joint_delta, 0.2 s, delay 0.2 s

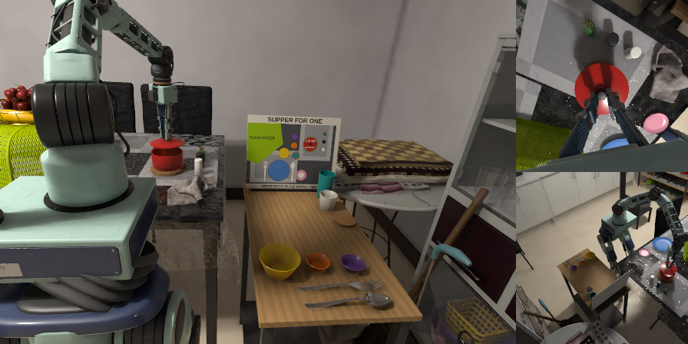R joints -20 53 -40 74 34 65 25, 629 -28 902, -1 0 -100, -74 -67 1, 20. Torso joints 339. Base. Camera -494 -247 1248, 91 -12 -41, -10 -99 6

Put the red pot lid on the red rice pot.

R502507505497505492501489 B500500500
